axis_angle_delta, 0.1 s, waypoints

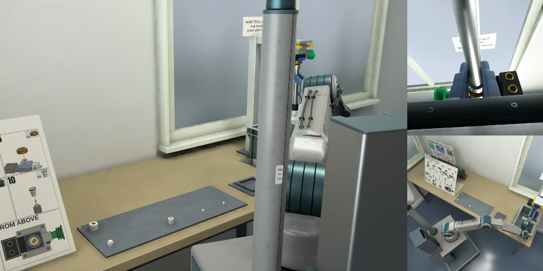R 754 -373 364, 80 32 50, -36 93 0, 15. Base. Camera -665 463 610, 91 -30 -29, -31 -95 1

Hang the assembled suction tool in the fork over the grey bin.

position: 1.5 0.6 -0.4; rotation: 0.70 -0.63 -0.35 0.4; gripper: 0.0
base: 0.0 0.0 0.0
